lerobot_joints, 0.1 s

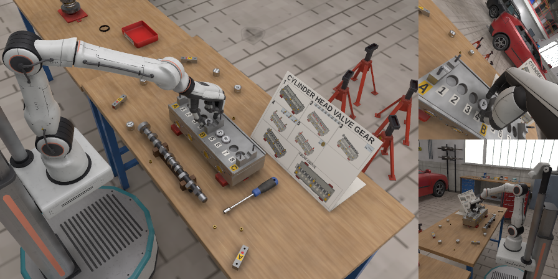R joints 34 -3 115 7 37 -53, 534 -279 127, -2 -21 -98, 100 -9 0, 22, tips 21 37 176, 21 96 177, 9 64 89, -14 60 80, -31 59 72. Torso joints 377. Base. Camera -123 -1041 1178, 43 49 -76, 75 -66 0
{"j1.pos": 34.2, "j2.pos": -3.0, "j3.pos": 114.5, "j4.pos": 6.5, "j5.pos": 36.8, "j6.pos": -53.3, "grip.pos": 16, "thumb_x.pos": 21.2, "thumb_y.pos": 36.6, "thumb_z.pos": 176.1, "index_x.pos": 21.2, "index_y.pos": 95.8, "index_z.pos": 177.4, "middle_x.pos": 9.3, "middle_y.pos": 64.0, "middle_z.pos": 89.3, "ring_x.pos": -14.3, "ring_y.pos": 59.9, "ring_z.pos": 80.1, "little_x.pos": -31.4, "little_y.pos": 59.0, "little_z.pos": 72.5, "t1.pos": 376.6, "forward.pos": 0.0, "left.pos": 0.0, "turn_left.pos": 0.0}

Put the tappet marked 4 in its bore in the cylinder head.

{"j1.pos": 33.5, "j2.pos": -4.6, "j3.pos": 112.1, "j4.pos": 3.0, "j5.pos": 41.2, "j6.pos": -51.5, "grip.pos": 23, "thumb_x.pos": 21.3, "thumb_y.pos": 31.2, "thumb_z.pos": 176.1, "index_x.pos": 21.2, "index_y.pos": 102.8, "index_z.pos": 177.4, "middle_x.pos": 9.3, "middle_y.pos": 64.0, "middle_z.pos": 99.3, "ring_x.pos": -13.5, "ring_y.pos": 57.6, "ring_z.pos": 88.5, "little_x.pos": -31.4, "little_y.pos": 57.0, "little_z.pos": 78.5, "t1.pos": 376.7, "forward.pos": 0.0, "left.pos": 0.0, "turn_left.pos": 0.0}
